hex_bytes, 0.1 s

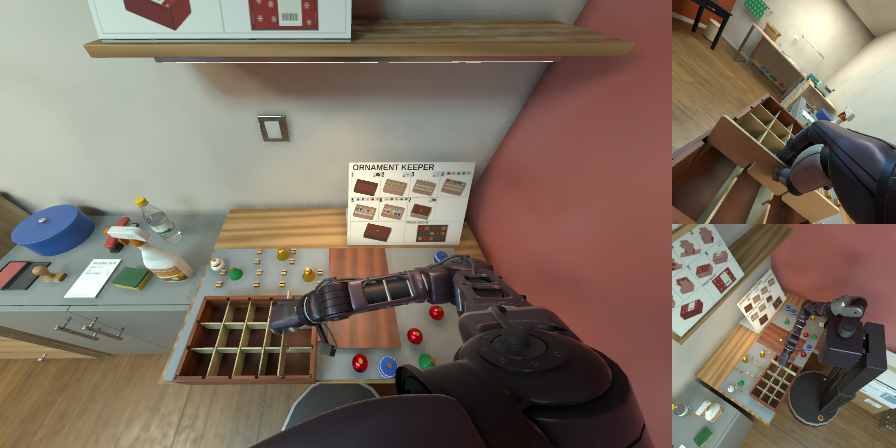R -126 580 152, -18 98 1, -98 -18 0, 0, tips 12 34 103, 20 43 105, 5 43 105, -9 36 47, -17 32 45. Base. Head -20 50. Camera 704, 0 77 64, 100 0 0

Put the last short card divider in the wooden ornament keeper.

7F67F28267F081880EFEC800800800800800800800800800800800800800800800800800800800800
